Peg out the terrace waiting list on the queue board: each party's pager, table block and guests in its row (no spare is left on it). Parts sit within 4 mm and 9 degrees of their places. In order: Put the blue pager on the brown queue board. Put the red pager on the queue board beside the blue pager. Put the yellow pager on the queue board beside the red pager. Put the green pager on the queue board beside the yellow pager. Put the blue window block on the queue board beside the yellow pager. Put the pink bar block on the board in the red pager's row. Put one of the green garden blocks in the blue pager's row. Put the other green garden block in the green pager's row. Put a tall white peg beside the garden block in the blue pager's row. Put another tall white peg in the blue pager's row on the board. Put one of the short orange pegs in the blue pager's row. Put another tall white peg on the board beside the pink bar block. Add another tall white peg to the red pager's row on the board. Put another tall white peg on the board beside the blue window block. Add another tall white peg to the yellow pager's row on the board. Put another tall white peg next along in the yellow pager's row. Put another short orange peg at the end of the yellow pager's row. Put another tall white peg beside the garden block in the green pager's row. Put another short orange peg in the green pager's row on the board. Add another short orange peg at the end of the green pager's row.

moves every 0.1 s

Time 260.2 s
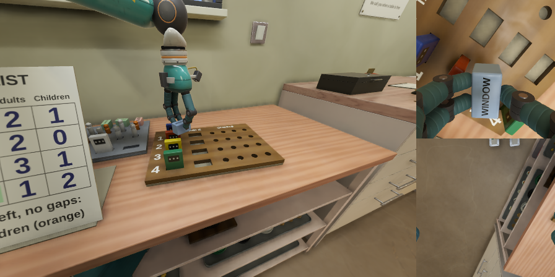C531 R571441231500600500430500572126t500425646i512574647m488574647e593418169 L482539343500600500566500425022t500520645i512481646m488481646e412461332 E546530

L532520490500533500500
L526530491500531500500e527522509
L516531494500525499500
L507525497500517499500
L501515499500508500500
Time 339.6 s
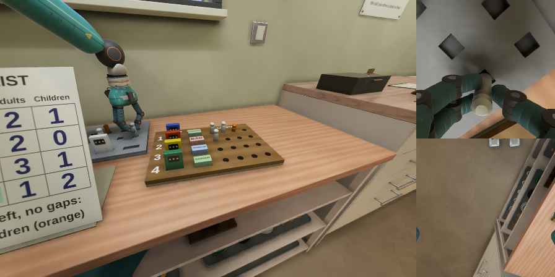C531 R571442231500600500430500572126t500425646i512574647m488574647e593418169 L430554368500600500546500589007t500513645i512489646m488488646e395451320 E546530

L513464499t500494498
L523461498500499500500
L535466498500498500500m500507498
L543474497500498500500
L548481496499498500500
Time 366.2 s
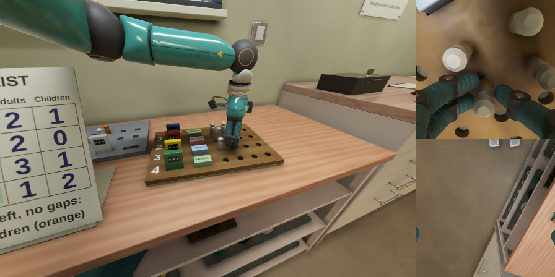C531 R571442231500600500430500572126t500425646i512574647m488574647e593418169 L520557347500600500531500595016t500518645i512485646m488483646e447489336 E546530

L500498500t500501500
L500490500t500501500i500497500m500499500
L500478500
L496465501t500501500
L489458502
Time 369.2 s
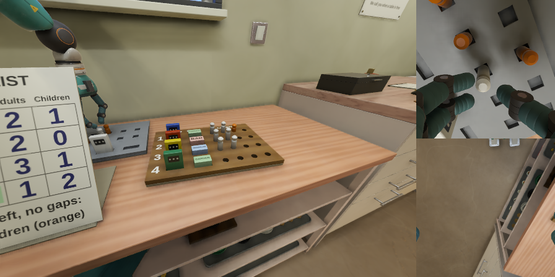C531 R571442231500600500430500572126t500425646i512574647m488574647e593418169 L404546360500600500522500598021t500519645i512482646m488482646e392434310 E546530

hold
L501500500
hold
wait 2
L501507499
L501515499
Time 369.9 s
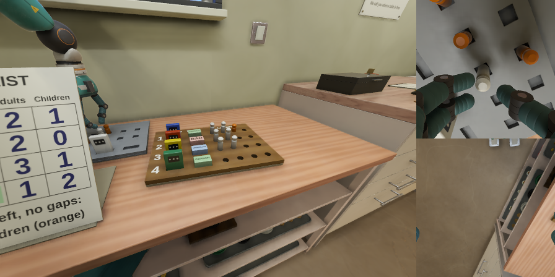C531 R571442231500600500430500572126t500425646i512574647m488574647e593418169 L405547360500600500522500598021t500519645i512482646m488482646e392435311 E546530

L501521500
L500522500
L500517500
L500510500
L500504500
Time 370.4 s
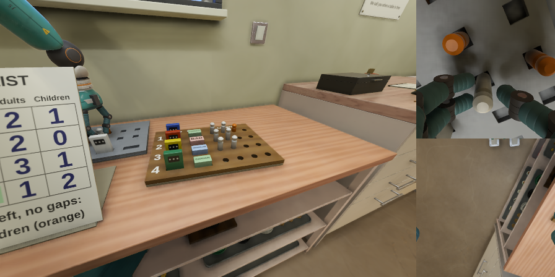C531 R571442231500600500430500572126t500425646i512574647m488574647e593418169 L405556360500600500522500598021t500519645i512482646m488482646e392441314 E546530

hold
hold
Lt500497500i500503500m500503500
Lt500496500m500504500
Li500503500m500504500
Lt500496500i500504500m500504500
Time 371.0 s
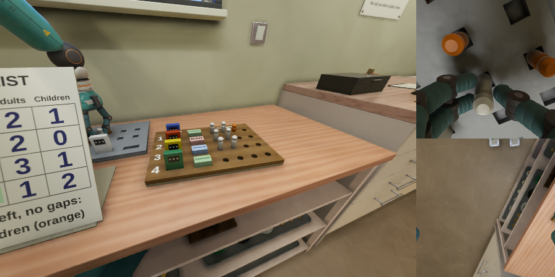C531 R571442231500600500430500572126t500425646i512574647m488574647e593418169 L405556360500600500522500598014t500516645i512484646m488485646e392442314 E546530

Lt500496500m500504500
Li500504500m500504500
Lt500501500i500499501m500501500
Lt500496498i500502499m500503498
Lt500491496i500505498m500507497
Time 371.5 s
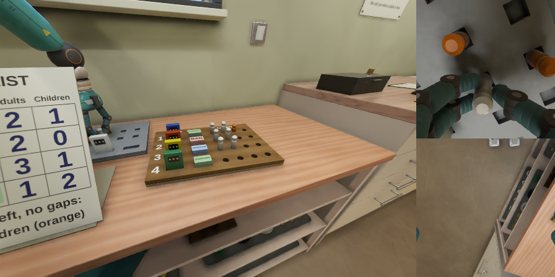C531 R571442231500600500430500572126t500425646i512574647m488574647e593418169 L405556360500600500522500598010t500514645i512487646m488487646e392442314 E546530

Lt500488495i500507497m500509496
L500499500t500490496
L500491500t500494498i500504499m500506498
L503480500
L512469500500499500500
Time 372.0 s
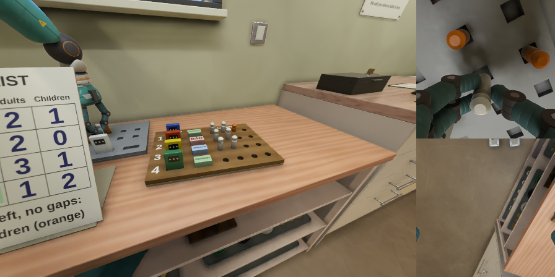C531 R571442231500600500430500572126t500425646i512574647m488574647e593418169 L406550360500600500522500598008t500512645i512488646m488487646e392439313 E546530

L522463499
L533466498500499500500
L543473496500498499500
L548480496
L550485496499499500500
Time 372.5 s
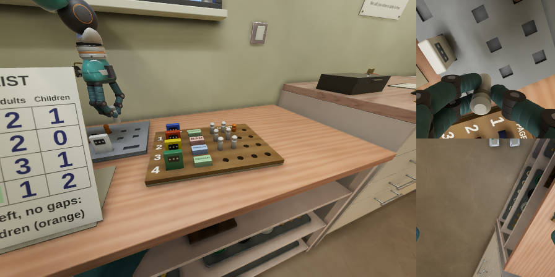C531 R571442231500600500430500572126t500425646i512574647m488574647e593418169 L427535358500600500519500598008t500512645i512488646m488487646e393431309 E546530

L552489496499498500500
L553492496
L553494496500498499500
L553496496500497499500
L553497496499497500500
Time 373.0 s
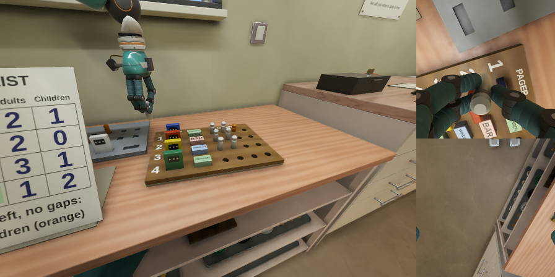C531 R571442231500600500430500572126t500425646i512574647m488574647e593418169 L455532356500600500515500599008t500512645i512488646m488487646e395446318 E546530

Re499500500 L553498496499498500500e519544526
L553500495500498500500e527539525
Re501502502 L553501495500498500500e533538524
L553500496500498500500
L553504495500498500500
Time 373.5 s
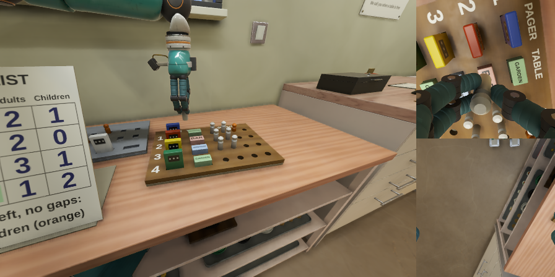C531 R571441231500600500431500572126t500425646i512574647m488574647e594419170 L484531354500600500511500599008t500512645i512488646m488487646e411468332 E546531

L553502496501498499500
L552505495500498500500
L552508495500498500500
L552510495500498500500
L550513495
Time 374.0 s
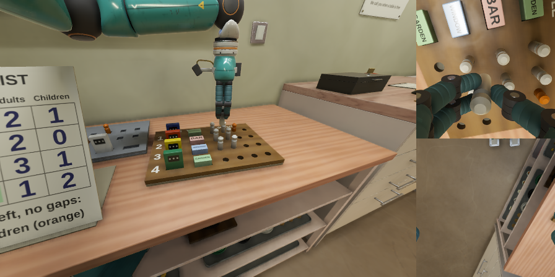C531 R571441231500600500430500572126t500425646i512574647m488574647e593418169 L513535351500600500508500600008t500512645i512488646m488487646e437480338 E546530

L548518496500499500500
L542525496501499499500m500507497
L535530497501499499500
L521529498t500492497i500505498m500508497
L509523499500499500500t500491496i500506497m500509497
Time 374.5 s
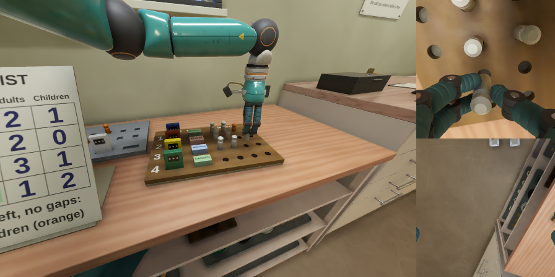C531 R571441231500600500430500572126t500425646i512574647m488574647e593418169 L531549350500600500506500600007t500512645i512488646m488487646e458488335 E546530

L502513500t500492497i500505498m500508498
Lt500494498i500504499m500506498
Li500503499
hold
hold
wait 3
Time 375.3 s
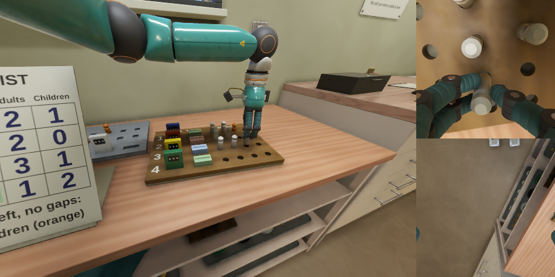C531 R571441231500600500430500572126t500425646i512574647m488574647e593418169 L531551350500600500505500600008t500513645i512488646m488487646e459490334 E546530

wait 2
L500502500
L501505500
L501506500
L500505500
L499505500
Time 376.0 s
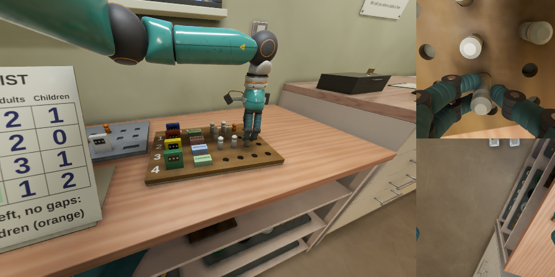C531 R571441231500600500430500572126t500425646i512574647m488574647e593418169 L531553350500600500505500600008t500513645i512488646m488487646e459491334 E546530

L499506500
L500506500
L500505500
L500505500
L500504500
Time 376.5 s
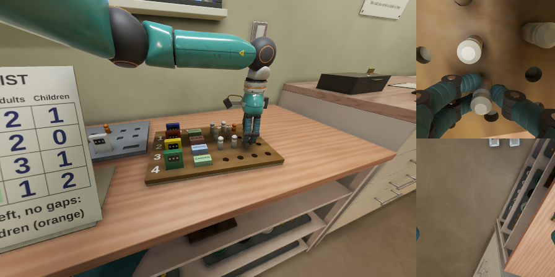C531 R571441231500600500430500572126t500425646i512574647m488574647e593418169 L531556350500600500505500600008t500513645i512488646m488488646e459492334 E546530

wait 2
Lt500497499i500502499m500503499
Lt500499500i500500501m500501500
Lt500502500i500498500m500498500
Lt500503500i500497500m500497500
Lt500504500i500496500m500496500
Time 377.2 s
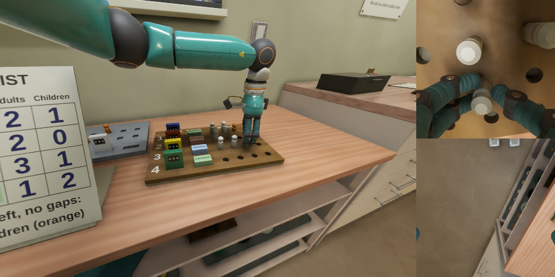C531 R571441231500600500430500572126t500425646i512574647m488574647e593418170 L531556350500600500505500600011t500515645i512487646m488486646e459492333 E546530

Li500496500m500496500
Lt500503500
Li500498500
Lt500502500
Li500499500
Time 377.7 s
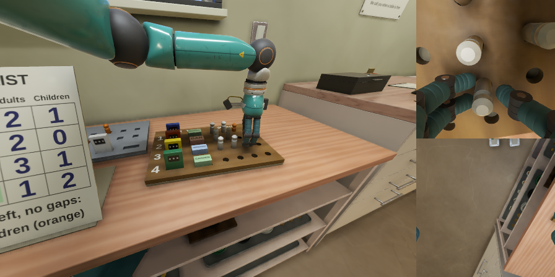C531 R571441231500600500430500572126t500425646i512574647m488574647e593418169 L531556350500600500505500600020t500519645i512482646m488482647e459492333 E546530

L500495500
L500485500
L496473502
L489463503
L476464505
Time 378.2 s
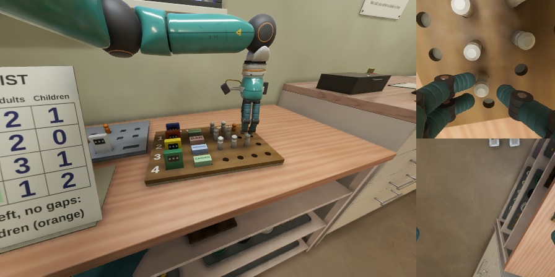C531 R571441231500600500430500572126t500425646i512574647m488574647e593418169 L528543351500600500505500600020t500519645i512482646m488482647e456487335 E546531

L461473508500499500500
L451485509
L447491510499499500500
L447495511499499500500
L447498511500499500500
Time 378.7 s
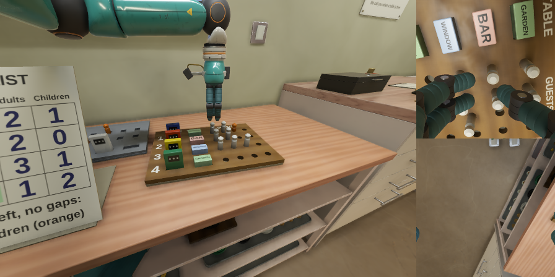C531 R571441231500600500430500572126t500425646i512574647m488574647e594418169 L501537356500600500503500600020t500519645i512482646m488482647e432479337 E546530

L447500511500499500500
L446500511
L446500511500498500500
L446500510
L446500510500499500500
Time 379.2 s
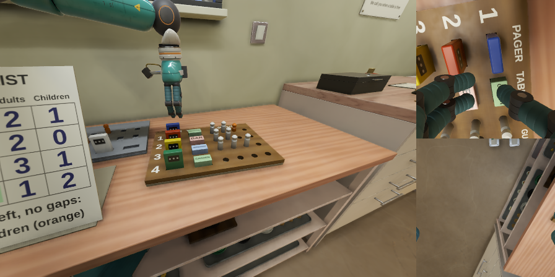C531 R571441231500600500430500572126t500425646i512574647m488574647e593418169 L471537361500600500501500600020t500519645i512482646m488482647e407468330 E546530

L446500511500499501500
L447500511500498500500
L447500511
L446500511500499500500
L446500510500499501500
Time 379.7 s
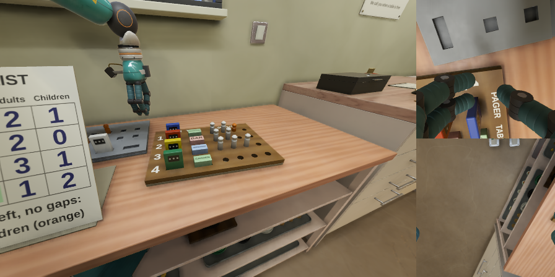C531 R571441231500600500430500572126t500425646i512574647m488574647e593418169 L443537367500600500499500600020t500519645i512482646m488482647e395449320 E546530

L446501510500498501500
L446502510
L446504510
L446506510500499500500
L448511509
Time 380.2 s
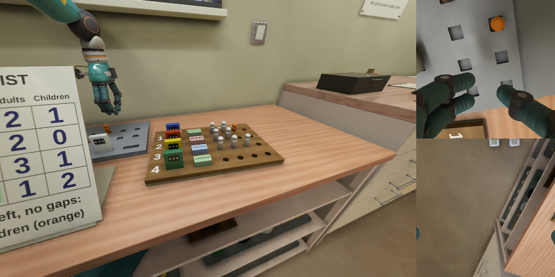C531 R571441231500600500430500572126t500425646i512574647m488574647e593418169 L413539373501600500496500600020t500519645i512482646m488482647e394439315 E546530

L452518509
L463522507500500501500
L479522504
L491517501
L497508500
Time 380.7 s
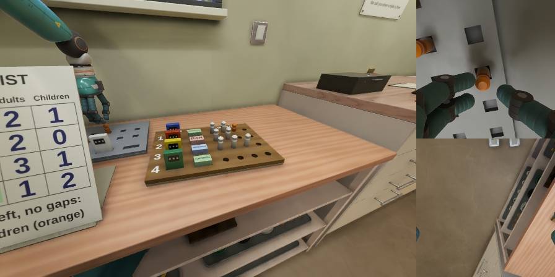C531 R571441231500600500430500572126t500425646i512574647m488574647e594418169 L400548375500600499496501600020t500519645i512482646m488482647e393445317 E546530

hold
hold
hold
L502506500
L502513500
L501518500
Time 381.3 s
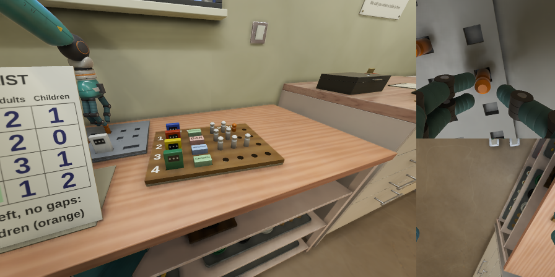C531 R571441231500600500430500572126t500425646i512574647m488574647e593418170 L400551375500600500496500600020t500519645i512482646m488482647e392448317 E546530

L500518500
L500514500
L500508500
L500504500
hold
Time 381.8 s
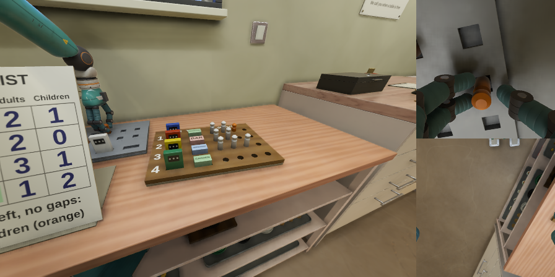C531 R571441231500600500430500572126t500425646i512574647m488574647e593418169 L400557375500600500496500600020t500519645i512482646m488482647e392453319 E546530

hold
hold
Lt500495500i500504500m500505500
hold
Lt500495500m500505500
Lt500495500i500504500m500505500
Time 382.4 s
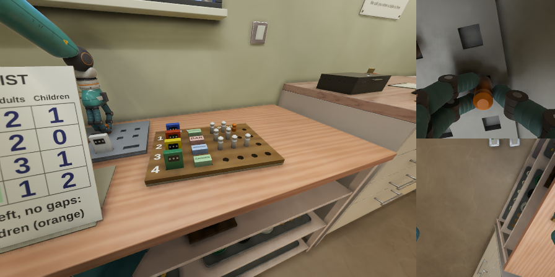C531 R571441231500600500430500572126t500425646i512574647m488574647e593418169 L400558375500600500496500600012t500515645i512486646m488486647e392453319 E546530

Li500504500
Lt500499499i500501500m500502499
Lt500495498i500502499m500505498
Lt500492496i500504498m500507497
L500495500
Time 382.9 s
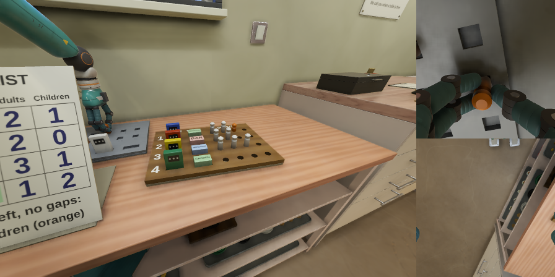C531 R571441231500600500430500572126t500425646i512574647m488574647e593418169 L400557375500600500496500600008t500513645i512488646m488487647e392453319 E546530

L501485500t500492497i500504498m500508497
L507473499500499500500
L516464498
L529463496500499500500i500504499
L541471494500499500500
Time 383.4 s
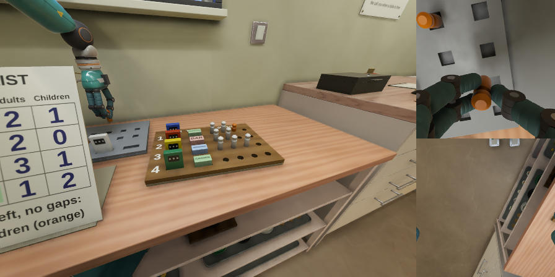C531 R571441231500600500430500572126t500425646i512574647m488574647e593418170 L409542374500600500495500600007t500512645i512488646m488487647e393442316 E546530

L549482493500499499500
L552490492500498499500
L553495491
L554498492499498500500
L554500492
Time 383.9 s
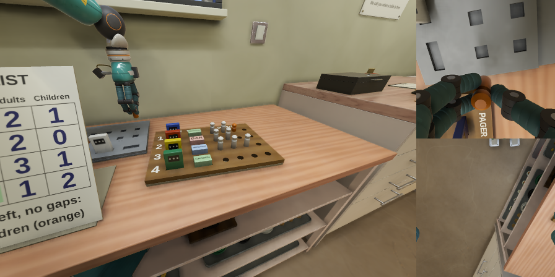C531 R571441231500600500430500572126t500425646i512574647m488574647e593418170 L438538369500600500492500600007t500512645i512488646m488487647e394445318 E546530

L554500492500498499500
L554500491500498499500e512530518
L554500491499498500500
L555500491499498500500
L554499492500498499500
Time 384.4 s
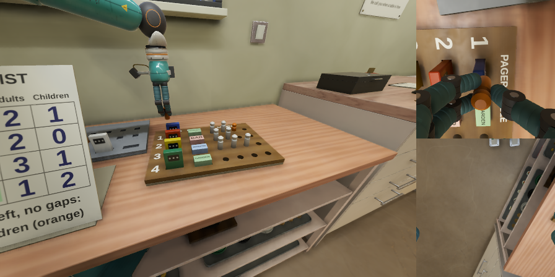C531 R571441231500600500430500572126t500425646i512574647m488574647e593418170 L467537365500600500488500599007t500512645i512488646m488487647e402463327 E546531

L553500491500498500500
L554501490500498500500
L554501491500498500500
L553500491500498500500
L553500491500498500500
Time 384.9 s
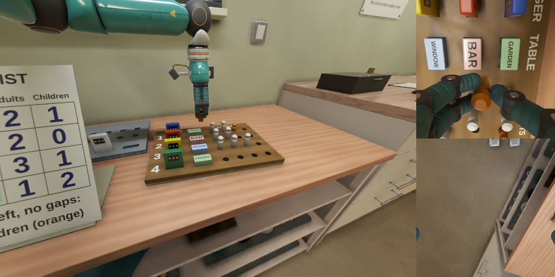C531 R571441231500600500430500572126t500425646i512574647m488574647e593418169 L496537360500600500484500599007t500512645i512488646m488487647e423477336 E546530

L553500491
L554500491500499500500
L554501491500498500500
L553504491
L552508491501499499500
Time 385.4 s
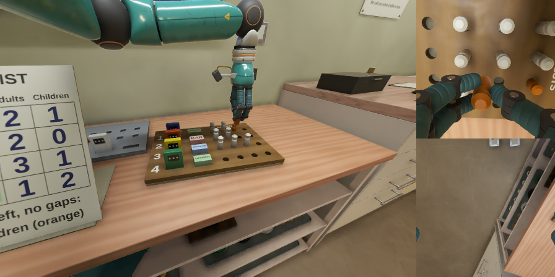C531 R571441231500600500430500572126t500425646i512574647m488574647e593418170 L525538355500600499481500598007t500512645i512488646m488487647e451484337 E546530

L548516492501499499500
L542525493501499500500i500505498m500509496
L530529494500499500500t500492497i500506498m500510496
L515527497500499500500t500490496
L505519500t500491496i500505498
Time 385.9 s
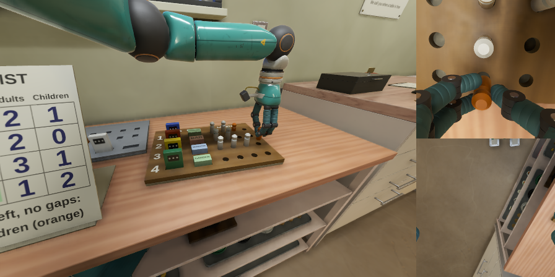C531 R571441231500600500430500572126t500425646i512574647m488574647e593418170 L541551353499600500479500598007t500512645i512488646m488488646e470489331 E546530

Lt500493497i500504499m500508497
hold
L499500500
hold
L500501500
L501502500
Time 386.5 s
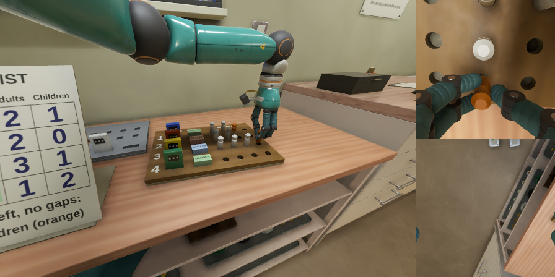C531 R571441231500600500430500572126t500425646i512574647m488574647e593418170 L542552353500600500479500598007t500512645i512488646m488488646e471490331 E546530

L502504499
L501505499
L500505500
L500505500
L500505500
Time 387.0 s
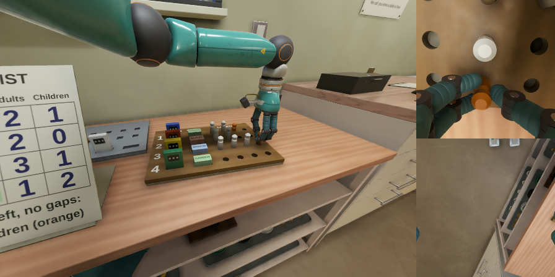C531 R571441231500600500430500572126t500425646i512574647m488574647e593418170 L542555352500600500479500598007t500512645i512488646m488488646e471491330 E546530

L500506500
L500506500
L500505500
L500504500
hold
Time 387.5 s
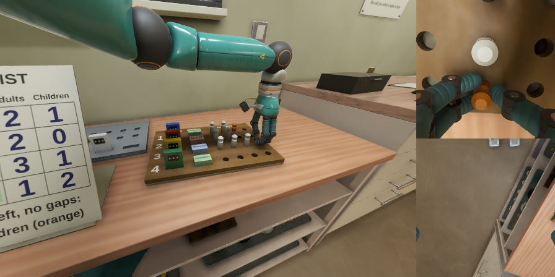C531 R571441231500600500430500572126t500425646i512574647m488574647e593418169 L542558352500600500479500598007t500512645i512488646m488488646e472493330 E546530

hold
hold
Lt500497499i500502499m500504499
Lt500499500i500501500m500501500
Lt500501500i500498500m500498500
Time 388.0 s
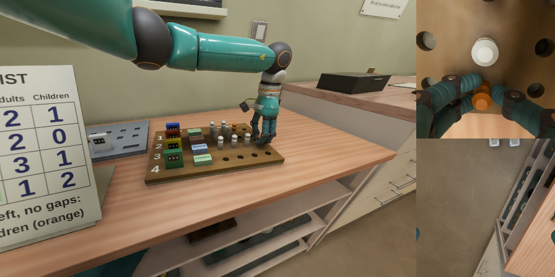C531 R571441231500600500430500572126t500425646i512574647m488574647e594418170 L542558352500600500479500598008t500513645i512488646m488487647e472493330 E546530

Lt500503500i500497500m500497500
Lt500504500i500496500m500496500
Lt500504500i500495500m500496500
Lt500503500i500497500
Lt500502500i500498500
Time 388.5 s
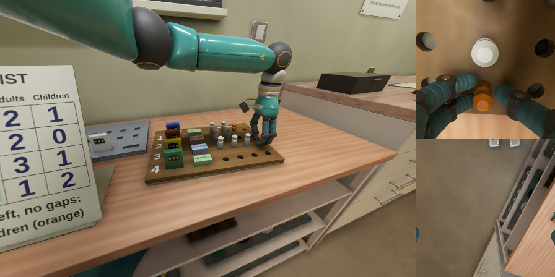C531 R571441231500600500430500572126t500425646i512574647m488574647e594418169 L542558352500600500479500598018t500518645i512483646m488482647e472493330 E546530

Li500499500
Lt500501500
L500495500
L500485500t500501500
L495473500
L484465500i500499500
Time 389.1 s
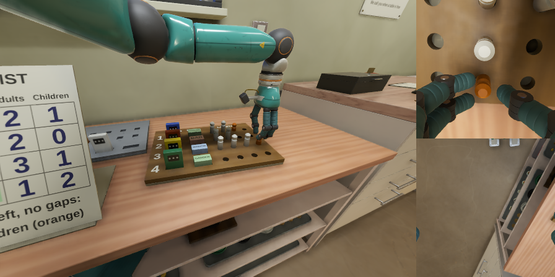C531 R571441231500600500430500572126t500425646i512574647m488574647e593418169 L540549352500600500479500598021t500520645i512482646m488482647e470490331 E546530

L470467500
L457477500
L448487499499501500500
L446493499499502500500
L446496499
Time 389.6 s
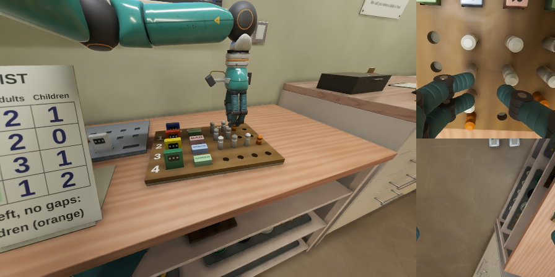C531 R571441231500600500430500572126t500425646i512574647m488574647e594418169 L515540352500600500481500598021t500520645i512481646m488482647e445484337 E546530

L446498499500501500500
L445500499500501500500
L445500499499502500500
L445500499
L446500499500502500500
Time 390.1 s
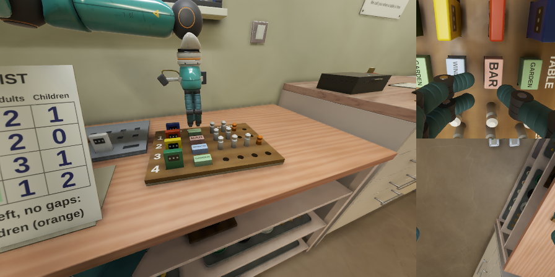C531 R571441231500600500430500572126t500425646i512574647m488574647e594418169 L485540351500600500484500599021t500520645i512481646m488482647e416475334 E546530

L446500499
L445500499500502501500
L445500499
L445500499500502500500
L445500500
